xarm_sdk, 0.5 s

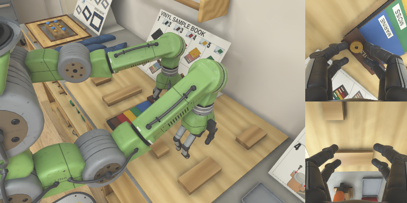R 493 -231 884, 0 0 -100, 100 2 0, 71, tips 18 -43 147, 18 43 147, -18 43 146, -18 -43 146. L 577 -1 838, 1 0 -100, -78 62 0, 32, tips 19 24 147, 18 -24 147, -18 -24 146, -18 24 147. Base. Camera 120 -510 1447, 45 60 -66, 81 -59 2
right.set_servo_cartesian([492.6, -231.3, 883.5, 179.9, 0.2, 90.9])
right.set_gripper_position(476)
right.move_thumb(18.4, -43.4, 146.8)
right.move_index(18.4, 43.2, 146.8)
right.move_middle(-18.4, 42.7, 146.5)
right.move_ring(-18.4, -42.8, 146.4)
left.set_servo_cartesian([577.1, -1.1, 838.3, -179.8, 0.2, -128.5])
left.set_gripper_position(216)
left.move_thumb(18.8, 23.7, 146.8)
left.move_index(18.4, -24.3, 146.6)
left.move_middle(-18.4, -24.1, 146.3)
left.move_ring(-18.4, 23.9, 146.6)
base.move(0.0, 0.0, 0.0)

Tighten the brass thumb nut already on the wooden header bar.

right.set_servo_cartesian([492.7, -231.3, 883.6, 179.8, 0.2, 90.9])
right.set_gripper_position(477)
right.move_thumb(18.4, -43.5, 146.9)
right.move_index(18.4, 43.7, 147.1)
right.move_middle(-18.4, 42.8, 146.4)
right.move_ring(-18.4, -42.9, 146.3)
left.set_servo_cartesian([557.2, 0.5, 838.9, -179.7, 0.3, -61.0])
left.set_gripper_position(215)
left.move_thumb(18.8, 24.3, 146.8)
left.move_index(18.4, -24.2, 146.6)
left.move_middle(-18.4, -24.2, 146.3)
left.move_ring(-18.4, 23.7, 146.6)
